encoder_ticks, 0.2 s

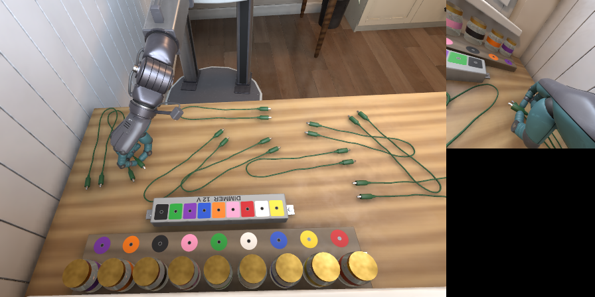R joints -3 80 168 -35 -44 56, 817 -26 33, 16 -4 -99, 81 -57 16, 0, tips 18 37 104, 19 59 104, 7 32 70, -8 28 64, -17 31 56. Torso joints 609. Base. Camera 1112 265 582, -55 -11 -83, -13 99 -5
2016,2954,168,1652,1543,2690,0,18,37,104,19,59,104,7,32,70,-8,28,64,-17,31,56,609,0,0,2048

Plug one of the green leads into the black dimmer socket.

2015,2955,164,1625,1569,2604,0,18,44,99,20,51,100,7,33,70,-8,28,64,-16,31,57,609,0,0,2048
